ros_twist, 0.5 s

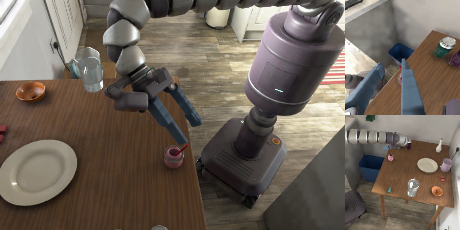R 673 -80 168, -1 75 -66, 100 2 1, 60. Camera 1015 120 702, -55 -38 -75, -63 78 6

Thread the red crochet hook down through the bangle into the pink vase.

twist: {linear: {x: 0.016, y: -0.001, z: 0.131}, angular: {x: -0.32, y: -0.01, z: 0.00}}
gripper: {position: 0.060}
